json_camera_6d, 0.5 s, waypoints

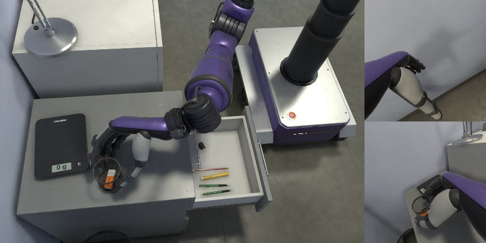R -222 149 940, -50 84 20, -80 -54 26, 74, tips 27 30 217, 37 130 219, 7 130 219, -22 126 213, -48 129 191. L 724 51 732, -5 49 87, -11 -87 49, 168, tips 26 19 216, 37 -182 218, 7 -183 219, -22 -184 213, -49 -181 180. Camera 1578, 5 -49 -87
{"right": {"position": [-0.222, 0.149, 0.940], "rotation": [-0.328, 0.029, -0.944, -0.800, -0.540, 0.261], "gripper": 0.074, "thumb": [0.027, 0.030, 0.217], "index": [0.037, 0.130, 0.219], "middle": [0.007, 0.130, 0.219], "ring": [-0.022, 0.126, 0.213], "little": [-0.048, 0.129, 0.191]}, "left": {"position": [0.724, 0.051, 0.732], "rotation": [-0.993, 0.071, -0.099, -0.110, -0.867, 0.486], "gripper": 0.168, "thumb": [0.026, 0.019, 0.216], "index": [0.037, -0.182, 0.218], "middle": [0.007, -0.183, 0.219], "ring": [-0.022, -0.184, 0.213], "little": [-0.049, -0.181, 0.180]}}

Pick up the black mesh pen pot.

{"right": {"position": [-0.194, 0.122, 0.924], "rotation": [-0.313, 0.076, -0.947, -0.818, -0.528, 0.227], "gripper": 0.058, "thumb": [0.028, 0.048, 0.215], "index": [0.037, 0.120, 0.218], "middle": [0.007, 0.122, 0.218], "ring": [-0.022, 0.123, 0.213], "little": [-0.048, 0.127, 0.191]}, "left": {"position": [0.724, 0.051, 0.732], "rotation": [-0.993, 0.071, -0.099, -0.110, -0.867, 0.487], "gripper": 0.168, "thumb": [0.026, 0.019, 0.216], "index": [0.037, -0.182, 0.218], "middle": [0.007, -0.183, 0.219], "ring": [-0.022, -0.184, 0.213], "little": [-0.049, -0.181, 0.180]}}
